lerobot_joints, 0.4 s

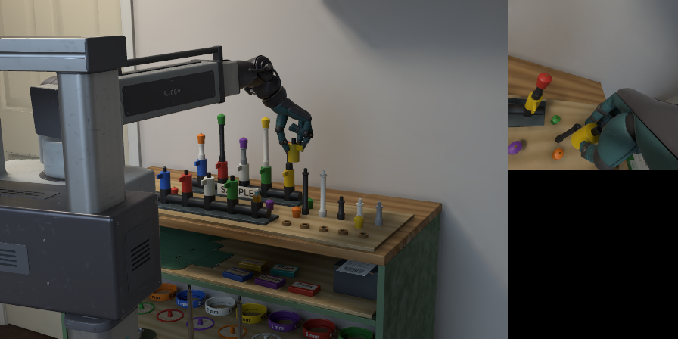R joints 22 93 42 -18 -61 30, 615 -271 1039, -1 -1 -100, 67 -74 0, 22, tips 15 27 122, 24 64 123, 5 63 123, -8 29 64, -17 31 57. Torso joints 711. Base. Camera -1056 -755 1384, 92 33 -23, 33 -94 -1
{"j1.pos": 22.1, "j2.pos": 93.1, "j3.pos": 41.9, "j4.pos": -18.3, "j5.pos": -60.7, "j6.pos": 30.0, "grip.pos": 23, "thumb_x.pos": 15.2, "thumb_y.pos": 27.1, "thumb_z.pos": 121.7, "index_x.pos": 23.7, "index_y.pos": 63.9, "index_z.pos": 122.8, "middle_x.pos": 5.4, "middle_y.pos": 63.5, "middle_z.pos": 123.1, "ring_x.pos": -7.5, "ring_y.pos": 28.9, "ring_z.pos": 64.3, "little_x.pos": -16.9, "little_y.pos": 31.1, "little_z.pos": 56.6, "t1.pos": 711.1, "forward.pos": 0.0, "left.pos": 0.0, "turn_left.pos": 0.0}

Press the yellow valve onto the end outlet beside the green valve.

{"j1.pos": 17.1, "j2.pos": 92.8, "j3.pos": 34.6, "j4.pos": -29.3, "j5.pos": -69.4, "j6.pos": 52.7, "grip.pos": 8, "thumb_x.pos": 18.0, "thumb_y.pos": 55.7, "thumb_z.pos": 109.8, "index_x.pos": 21.5, "index_y.pos": 49.3, "index_z.pos": 118.6, "middle_x.pos": 5.1, "middle_y.pos": 48.1, "middle_z.pos": 116.5, "ring_x.pos": -7.7, "ring_y.pos": 29.1, "ring_z.pos": 63.4, "little_x.pos": -16.1, "little_y.pos": 30.4, "little_z.pos": 57.6, "t1.pos": 711.2, "forward.pos": 0.0, "left.pos": 0.0, "turn_left.pos": 0.0}
